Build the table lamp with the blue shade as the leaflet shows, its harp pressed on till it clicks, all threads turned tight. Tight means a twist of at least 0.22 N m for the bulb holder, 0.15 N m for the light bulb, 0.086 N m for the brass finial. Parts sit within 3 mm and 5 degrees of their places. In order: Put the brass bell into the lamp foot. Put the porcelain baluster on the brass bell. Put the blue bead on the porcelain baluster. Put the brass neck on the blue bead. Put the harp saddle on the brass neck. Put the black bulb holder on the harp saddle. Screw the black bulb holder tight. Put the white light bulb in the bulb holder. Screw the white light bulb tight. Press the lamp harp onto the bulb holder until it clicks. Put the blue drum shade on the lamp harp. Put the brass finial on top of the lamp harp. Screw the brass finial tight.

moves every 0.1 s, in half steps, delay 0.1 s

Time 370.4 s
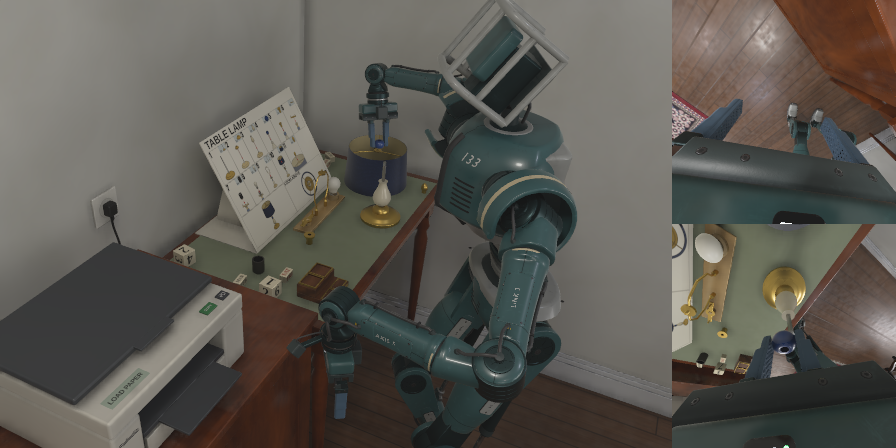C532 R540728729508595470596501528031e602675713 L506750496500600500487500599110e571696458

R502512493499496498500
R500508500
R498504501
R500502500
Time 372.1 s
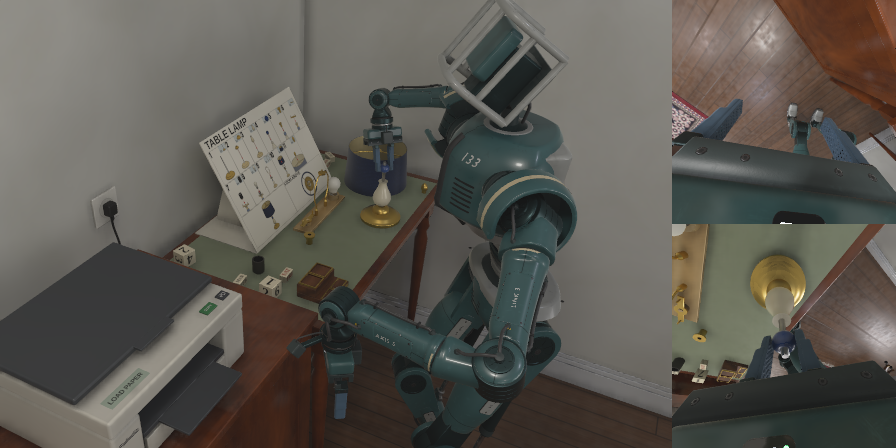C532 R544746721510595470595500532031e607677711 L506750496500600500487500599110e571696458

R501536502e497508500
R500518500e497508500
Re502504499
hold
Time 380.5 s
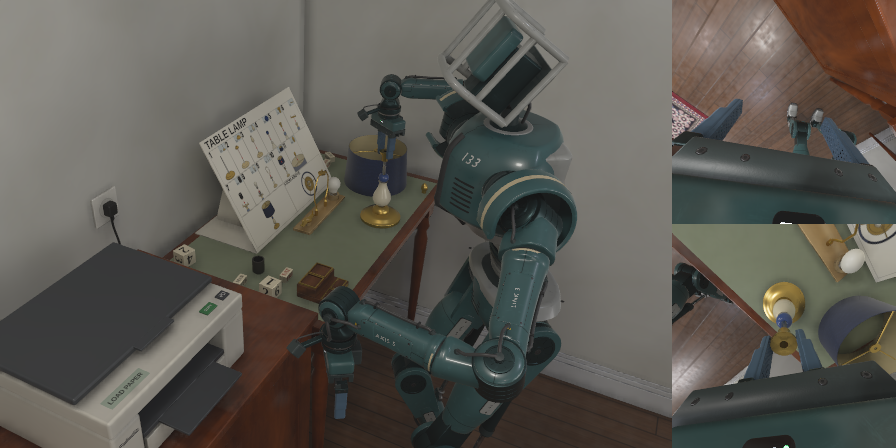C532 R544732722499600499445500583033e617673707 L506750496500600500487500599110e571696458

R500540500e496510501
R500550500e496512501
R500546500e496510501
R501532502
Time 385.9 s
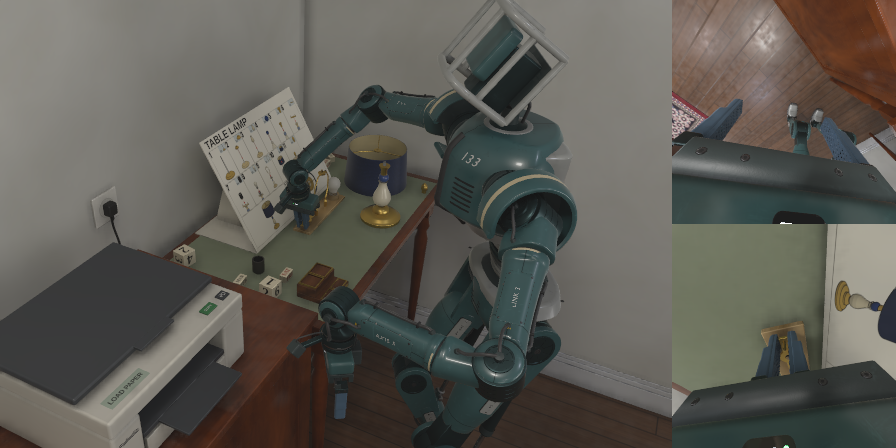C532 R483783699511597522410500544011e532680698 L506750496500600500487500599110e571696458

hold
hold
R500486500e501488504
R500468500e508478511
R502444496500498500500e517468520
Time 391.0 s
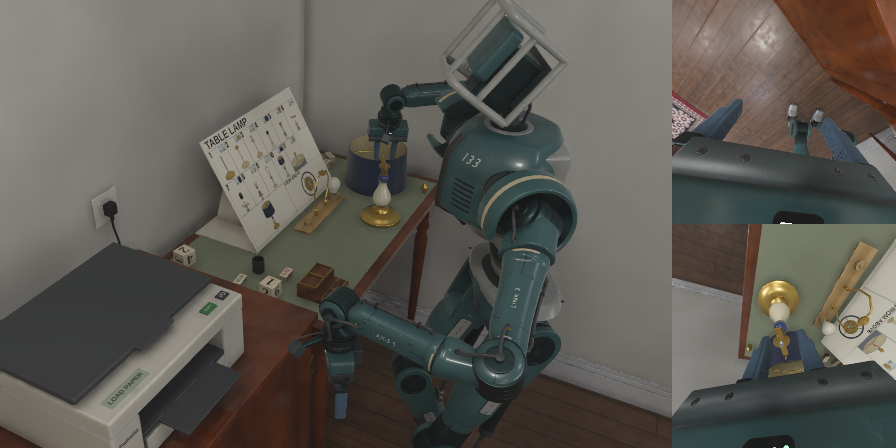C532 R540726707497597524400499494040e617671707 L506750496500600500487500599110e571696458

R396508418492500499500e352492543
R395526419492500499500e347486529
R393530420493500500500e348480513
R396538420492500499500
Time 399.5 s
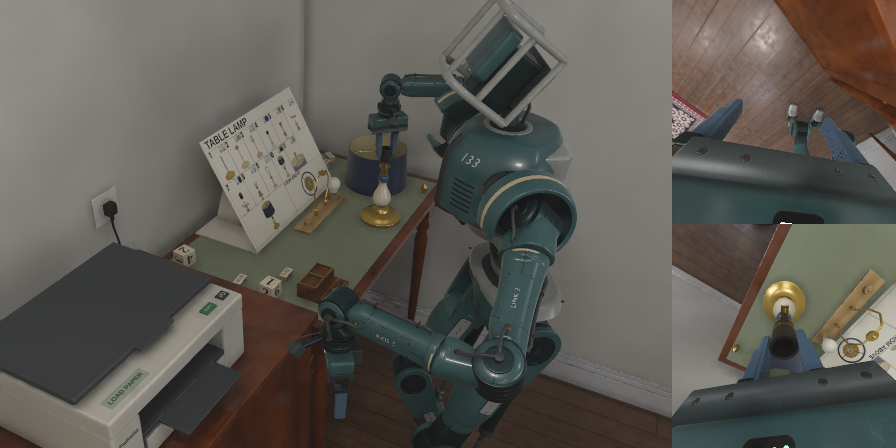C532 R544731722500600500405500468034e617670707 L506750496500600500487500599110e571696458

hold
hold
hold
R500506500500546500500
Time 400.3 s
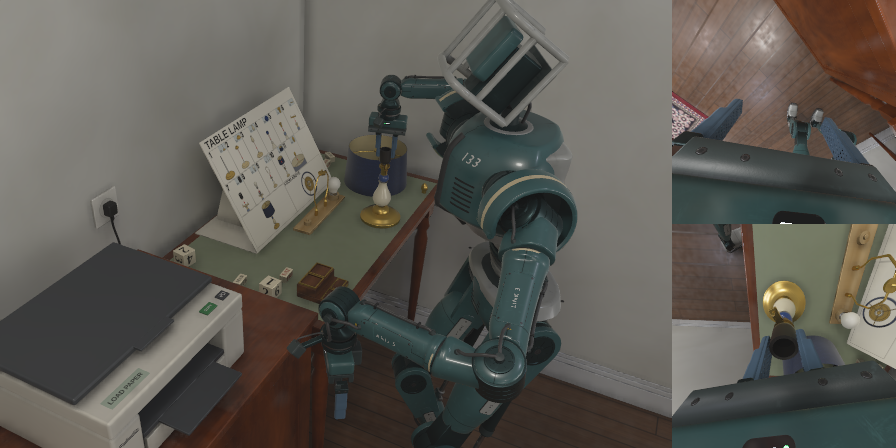C532 R544732722500600500404500530034e617672707 L506750496500600500487500599110e571696458

R500506500501618502500
R502506499500618500500e499512498
R502506499500618500500
R502506499501616502500e502516496
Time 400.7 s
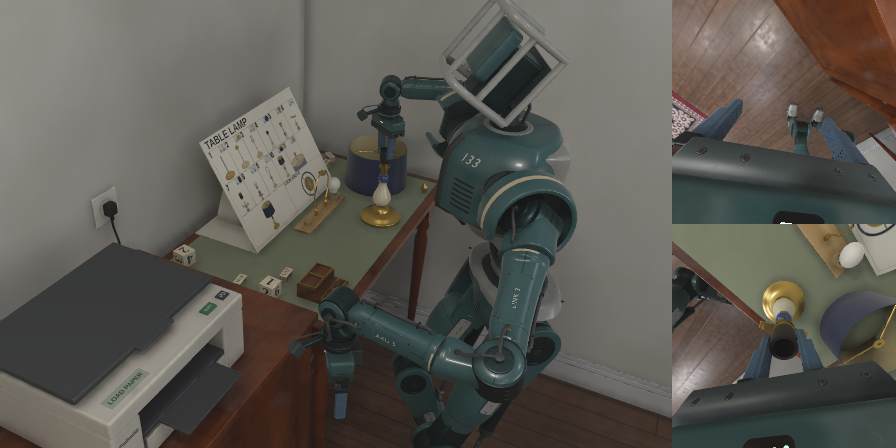C532 R544732722500600500468500595034e617674707 L506750496500600500487500599110e571696458

R502506499501616502500
R502506499501618502500e500514497
R502506499500618500500
R500506497500618500500e500516497
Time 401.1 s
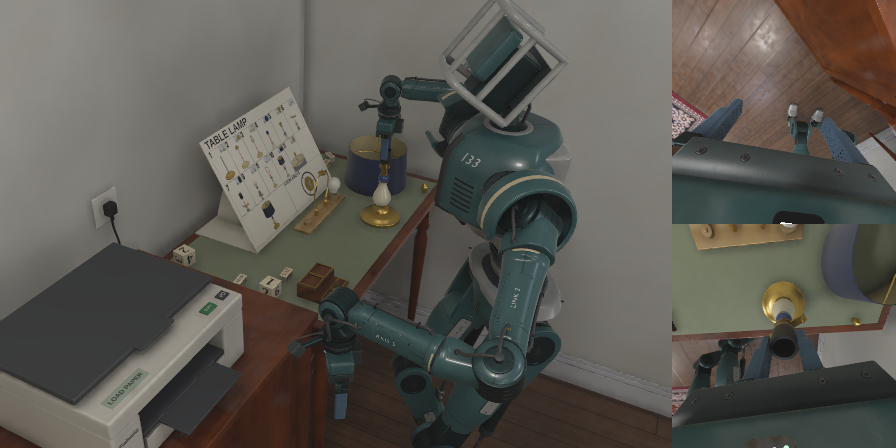C532 R544732722500600500549500587034e617677706 L506750496500600500487500599110e571696458

R500506497500618500500
R500506497501618502500e499520496
R500506497501616502500
R500504497500616500500e498518497
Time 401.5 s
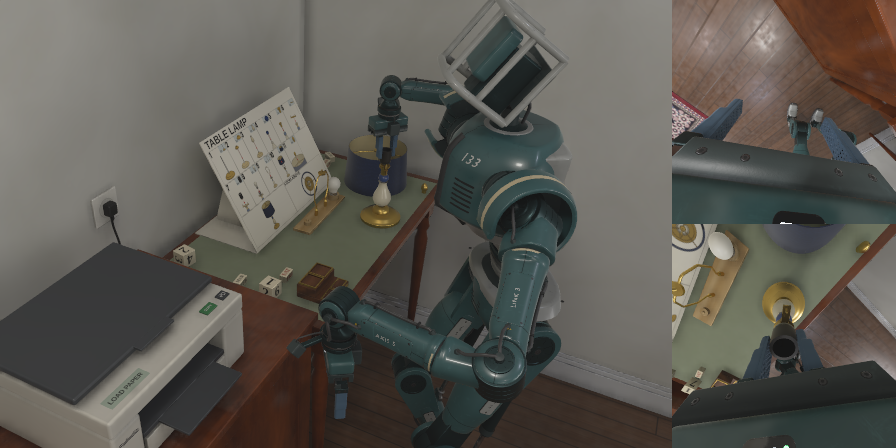C532 R544732722500600500598500522034e617680706 L506750496500600500487500599110e571696458

R499504498500618500500
R499504498500618500500e498520497
R499504498501616502500
R499504498501616502500e499520496
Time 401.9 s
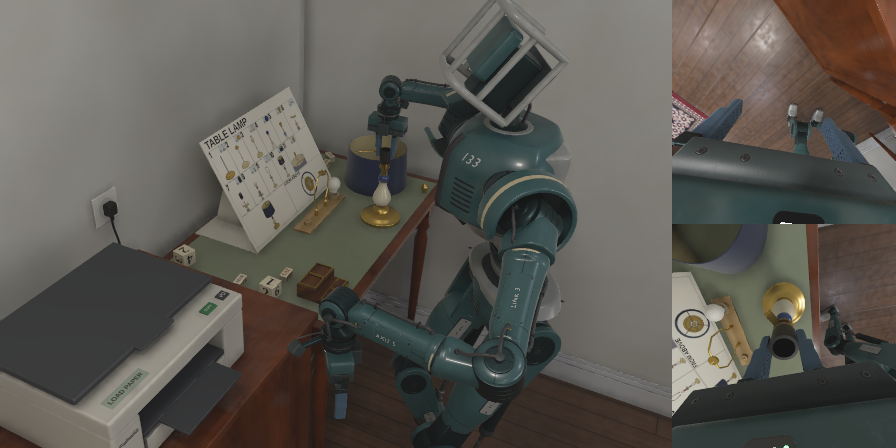C532 R544732722500600500582500442034e617683705 L506750496500600500487500599110e571696458

R499504498501618502500
R499504498501618502500e498522494
R500504500501610502500
R500504500501570502500
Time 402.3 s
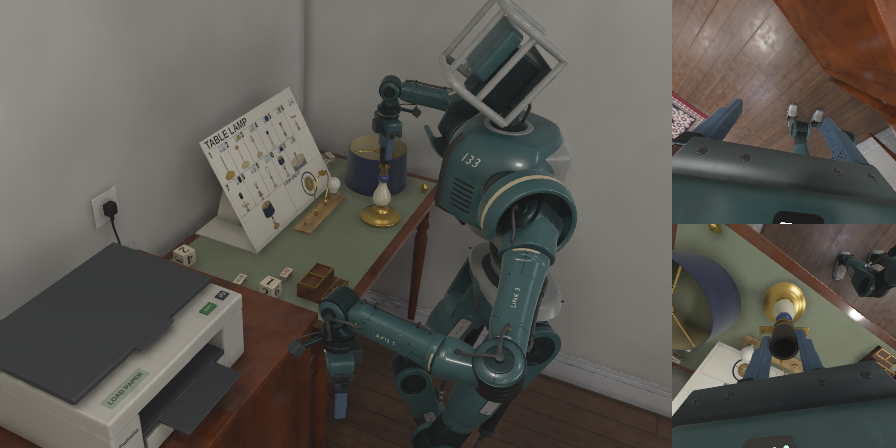C532 R544732722500600500523500403034e616686705 L506750496500600500487500599110e571696458

R499504498501528502500
hold
hold
R499504498500502500510
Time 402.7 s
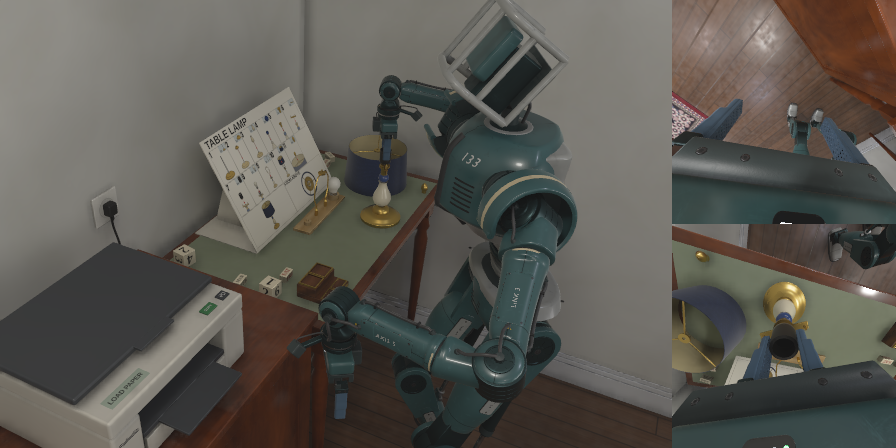C532 R544732722500600500502500400034e616687704 L506750496500600500487500599110e571696458

R500504500500502500509
R500504500501500502500
hold
R500498500500492500500
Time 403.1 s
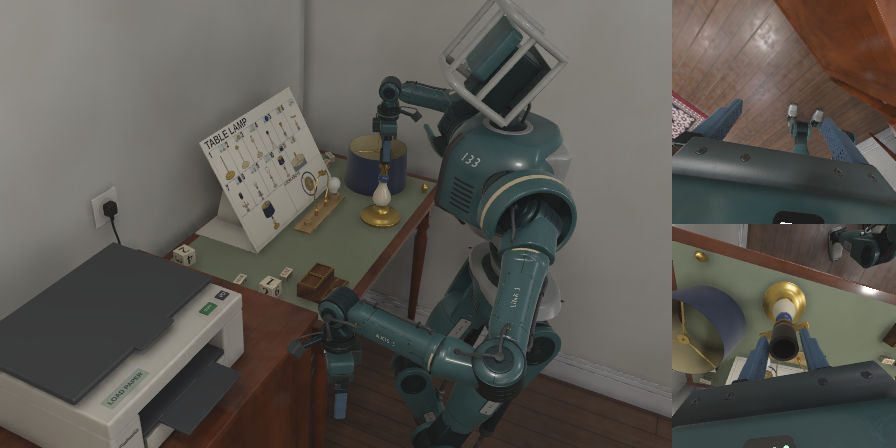C532 R544733722500600500501500400043e616687704 L506750496500600500487500599110e571696458

R500498500500454500500e503496500
R500496500500412500500
R502498499500390500500e502484503
R500498500499384498500
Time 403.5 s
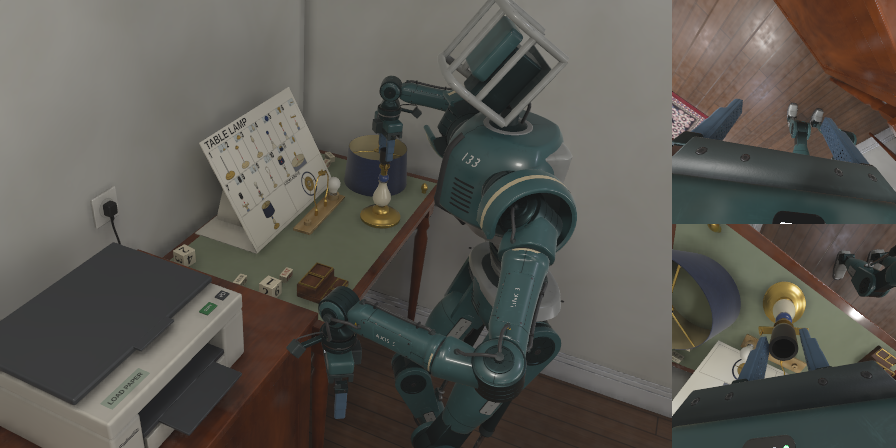C532 R544732722500600500542500409043e617686705 L506750496500600500487500599110e571696458

R500500500499384498500e502486503
R500500500500384500500
R500500500500384500500e501488502
R500500500499384498500
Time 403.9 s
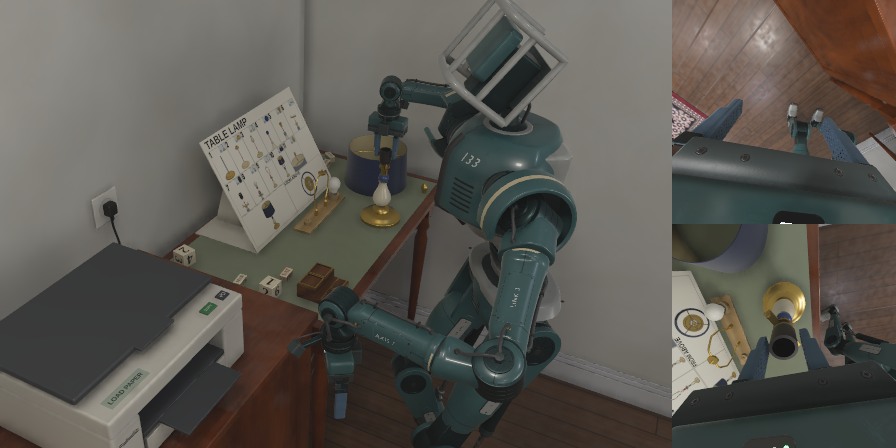C532 R544732722500600500596500470043e617682705 L506750496500600500487500599110e571696458

R498500501499384498500e498486504
R500500500500384500500
R500500500500384500500e503492500
R500500500500384500500
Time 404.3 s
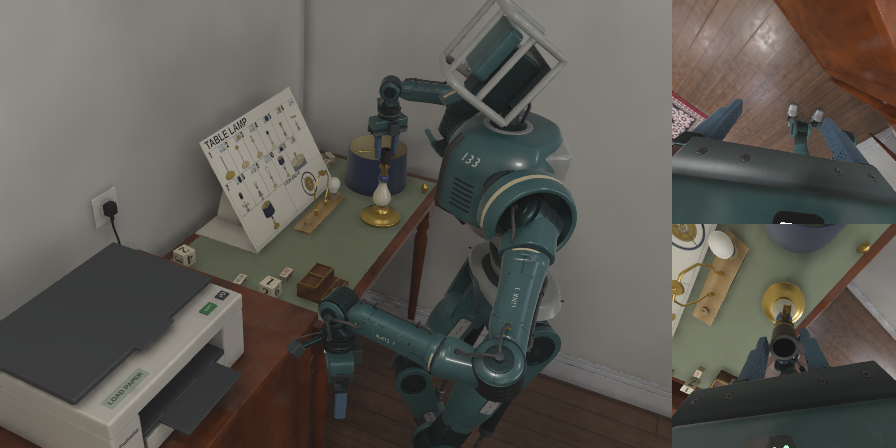C532 R544732722500600500580500560043e617678706 L506750496500600500487500599110e571696458

R500500500499384498500e500488503
R500500500499384498500
R500500500499384498500e501490502
R500500500500384500500
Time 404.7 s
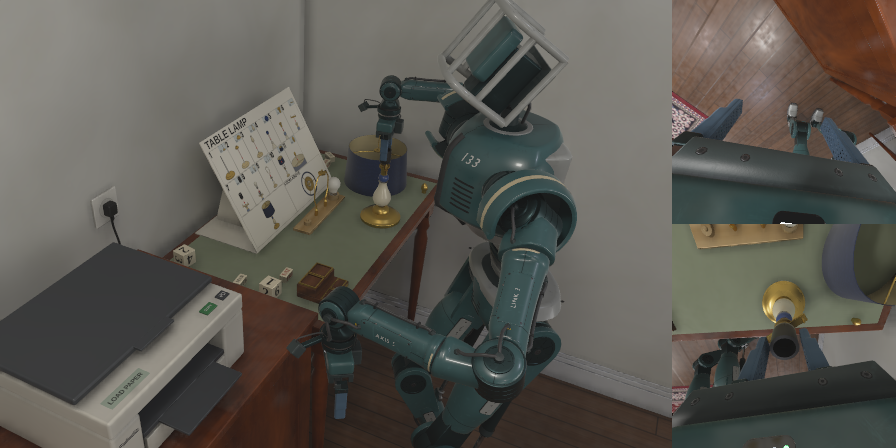C532 R544732722500600500509500600043e617676707 L506750496500600500487500599110e571696458

R500502500500384500500e503490500
R500500500500384500500e498494501
R500500500500384500500
R501500502500384500500e498490501
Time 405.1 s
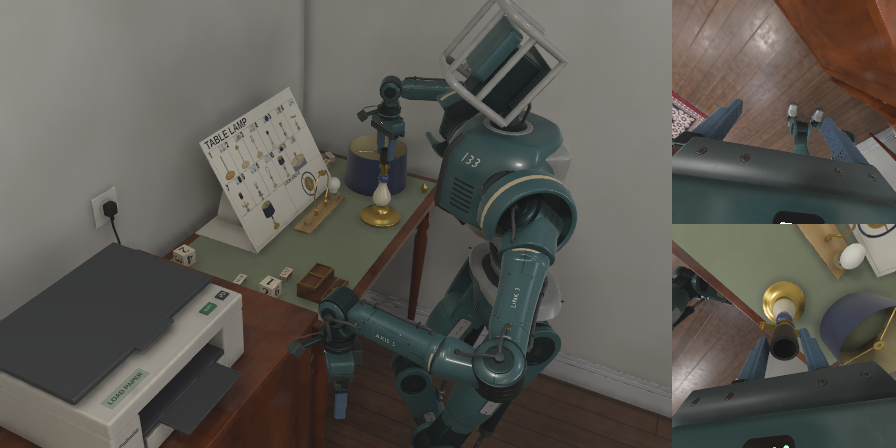C532 R544732722500600500440500580043e617674707 L506750496500600500487500599110e571696458

R500500500499384498500
R500500500499384498500e497492502
R500500500500384500500
R500500500500384500500e500498500
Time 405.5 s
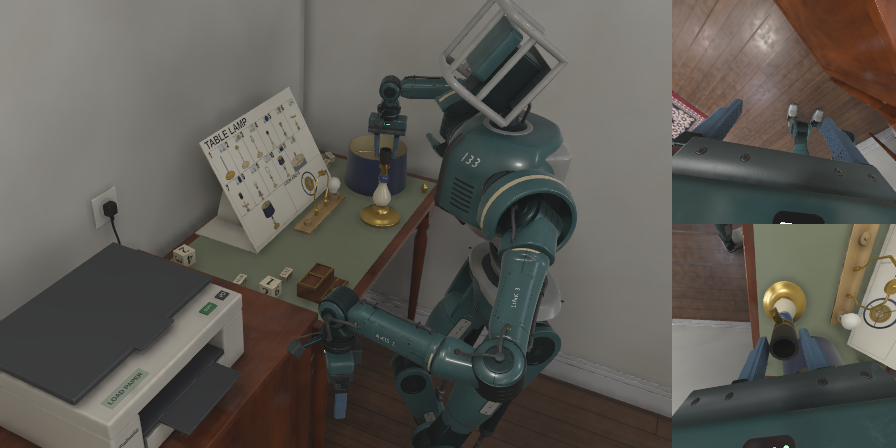C532 R544732722500600499400500508043e617672707 L506750496500600500487500599110e571696458

R500500500500384500500
R500500500500384500500e500496500
R500500500500384500500
R500500500500392500488e500496500
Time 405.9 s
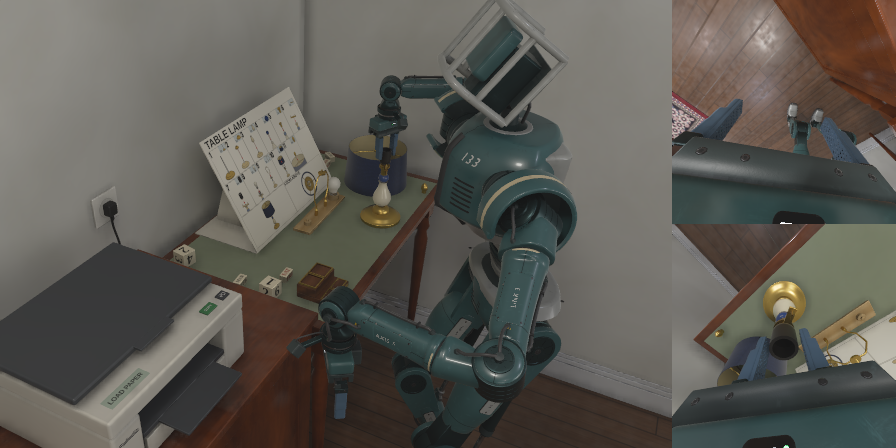C532 R544732722500600500427500432043e617671707 L506750496500600500487500599110e571696458

R500500500500430500500
hold
R500500500500496500494
R500500500500508500500
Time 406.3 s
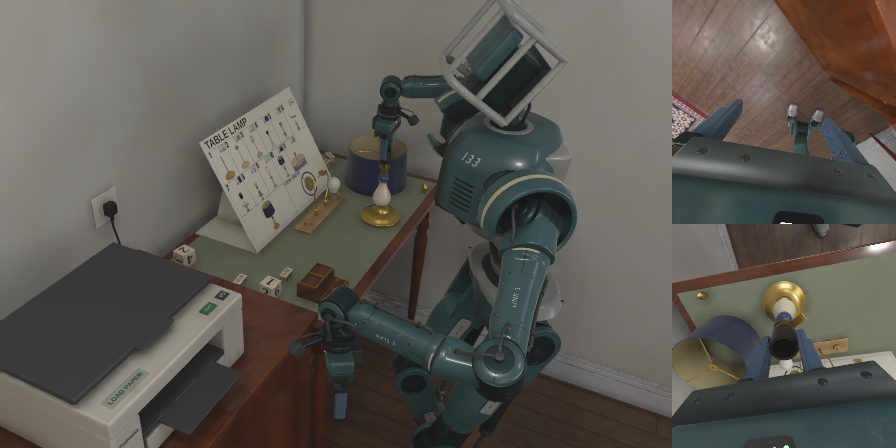C532 R544732722500600500461500408034e617670707 L506750496500600500487500599110e571696458

R500500500500548500500
R500500500500590500500e500506500
R500500500500612500500
R500500500501616502500e503512498
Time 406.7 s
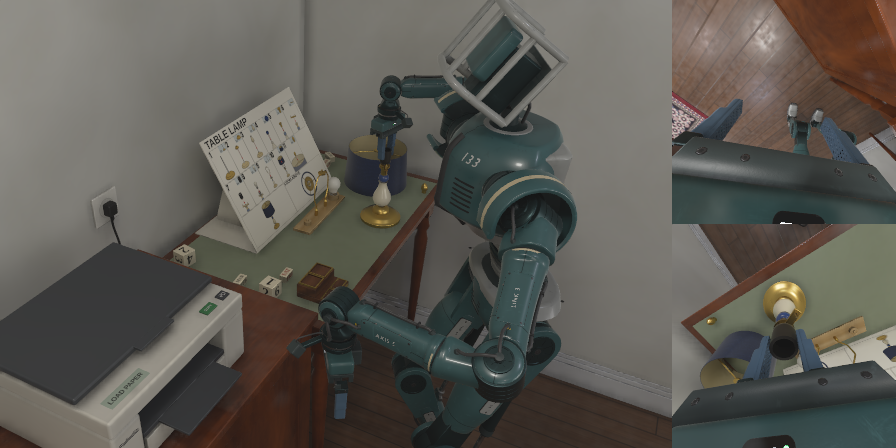C532 R544732722500600500426500433034e617670707 L506750496500600500487500599110e571696458

R500500500501618502500
R500500500501618502500e499512498
R500500500500618500500
R500500500501618502500e503510498
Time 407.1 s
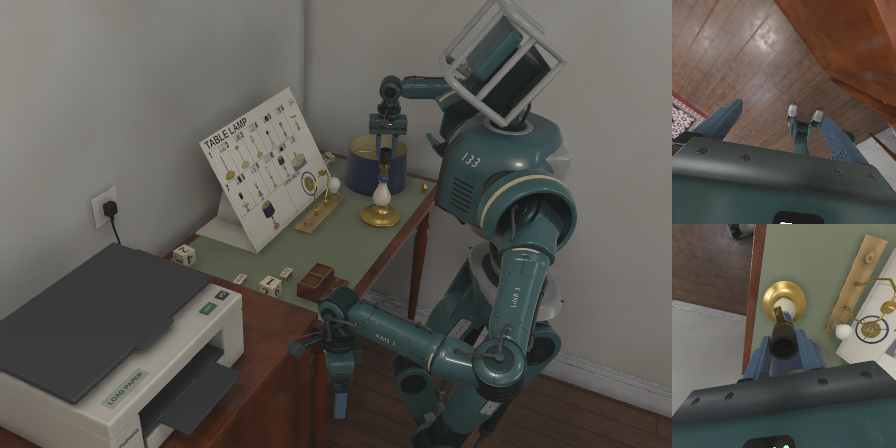C532 R544732722500600499402500521034e617672707 L506750496500600500487500599110e571696458

R500500500501618502500
R500500500501618502500e499512498
R500500500501618502500
R500500500501618502500e500516497
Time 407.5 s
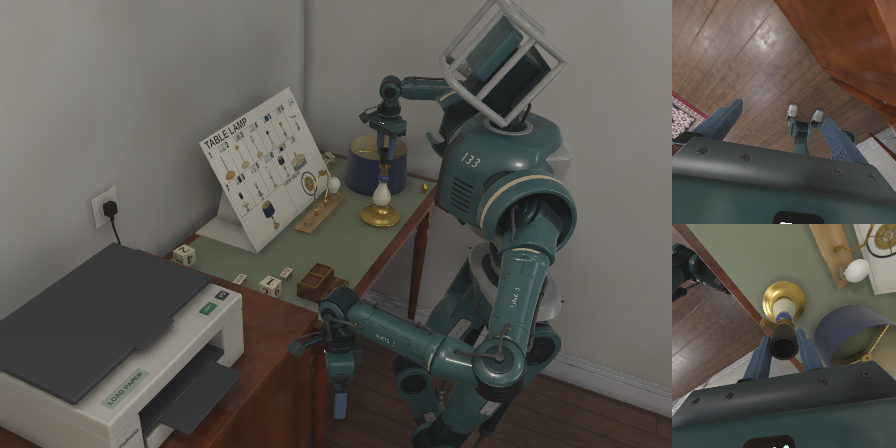C532 R544732722500600500443500582034e617674707 L506750496500600500487500599110e571696458

R500500500503618500500
R500500500503618500500e499514498
R500500500503616500500
R500500500501616502500e500514497
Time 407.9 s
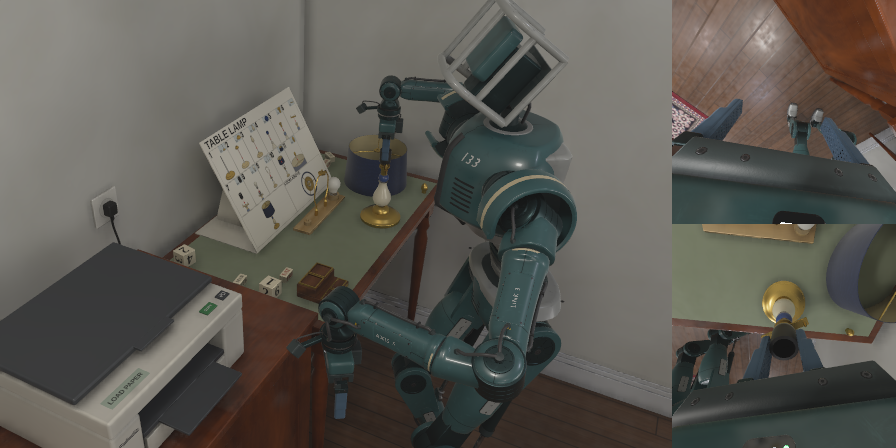C532 R544732722500600499534501594034e617677706 L506750496500600500487500599110e571696458

R500500500503618500500
R500500500503618500500e500514497
R500500500503618500500
R500500500503618500500e502516496
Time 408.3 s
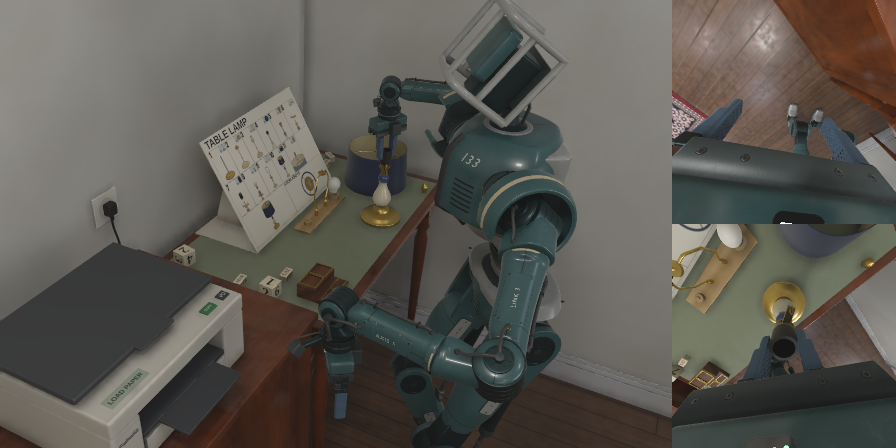C532 R544732722500600499593500537034e617679706 L506750496500600500487500599110e571696458

R500500500503618500500
R500500500503618500500e498518497
R500500500500618500500
R500500500501618502500e499520496
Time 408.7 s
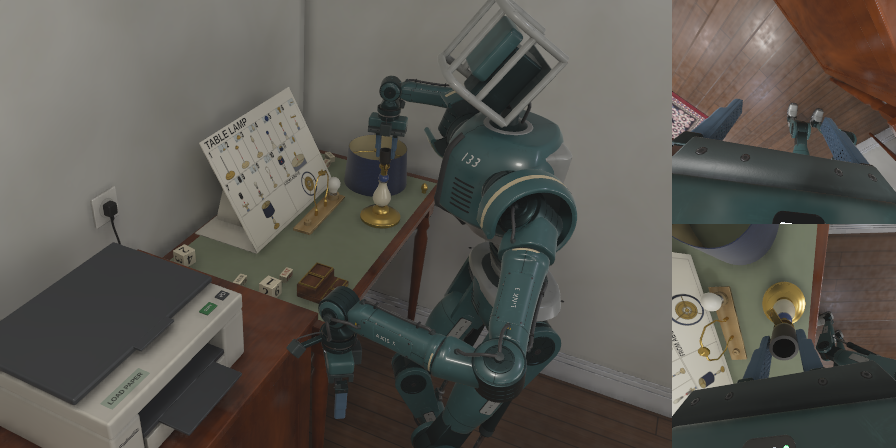C532 R544732722500600500593500464034e617682705 L506750496500600500487500599110e571696458

R500500500503618500500
R500500500500610500500e495520496
R500500500501570502500
hold
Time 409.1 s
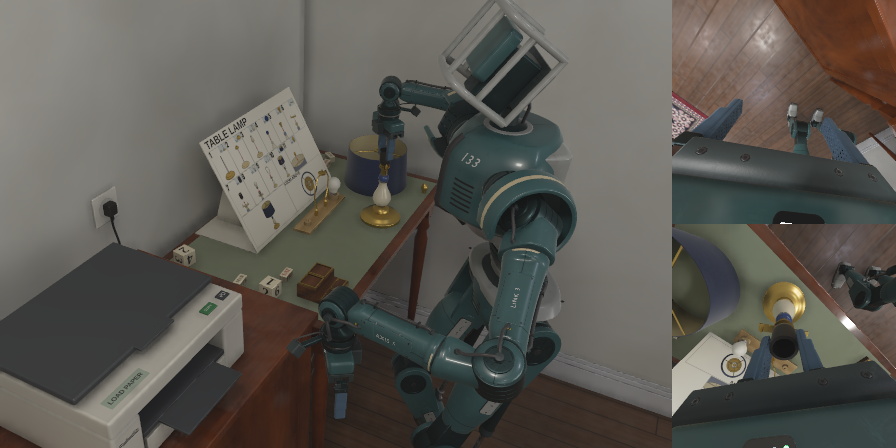C532 R544732722500600499540499408034e616685705 L506750496500600500487500599110e571696458

R500500500500504500500
hold
R500500500500500500510
R500500500500500500509
hold
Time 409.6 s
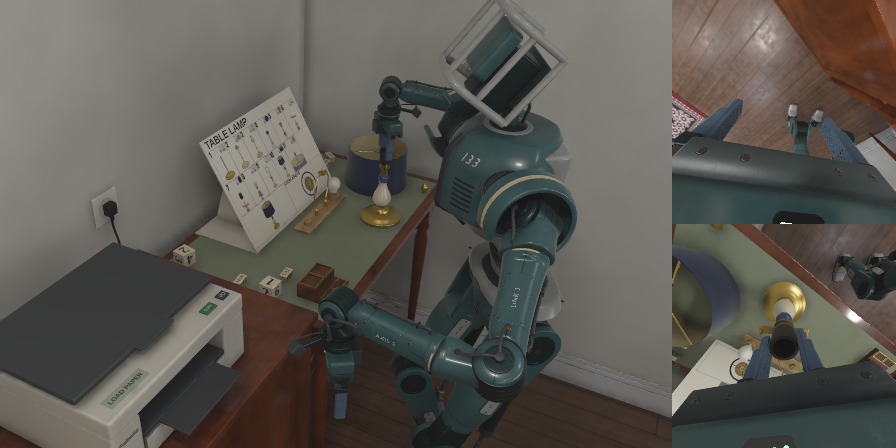C532 R544732722500600499535499406039e616686705 L506750496500600500487500599110e571696458

hold
R500500500500492500500
R500500500500454500500
R500500500500410500500e502486503
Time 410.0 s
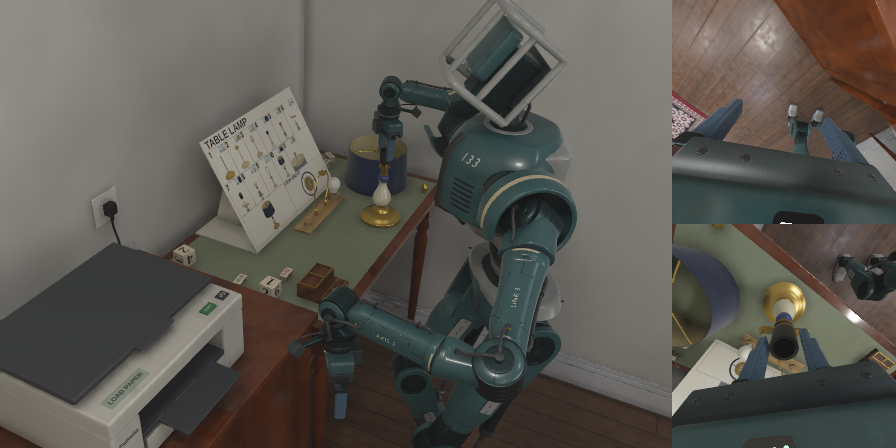C532 R544733722500600499537499407043e616686705 L506750496500600500487500599110e571696458

R500500500500388500500
R500500500500382500500e500486503
R500500500500382500500
R500500500499382498500e502484503
